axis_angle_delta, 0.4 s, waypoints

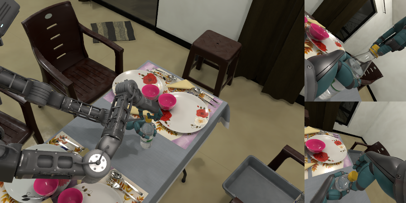R 676 -141 957, 0 -1 -100, 90 -43 0, 44, tips 15 17 125, 24 76 126, 6 76 125, -10 40 66. L 682 -167 853, 21 -97 -11, -98 -21 1, 28, tips 15 -23 123, 21 -68 124, 4 -65 124, -13 -71 120. Base. Camera 178 -882 2026, 38 56 -73, 87 -49 8

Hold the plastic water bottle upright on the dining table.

right position: 0.0 0.1 0.0; rotation: 0.02 0.01 1.00 43.6; thumb: -0.1 0.0 0.0; index: 0.0 0.1 0.0; ring: 0.0 0.0 0.0
left position: -0.2 0.1 -0.5; rotation: 0.97 -0.14 -0.20 0.8; gripper: 1.3; thumb: -0.2 -2.4 -0.6; index: -0.1 1.5 -0.4; middle: 0.0 0.9 -0.4; ring: 0.1 0.3 -0.1
base: 0.0 0.0 0.0
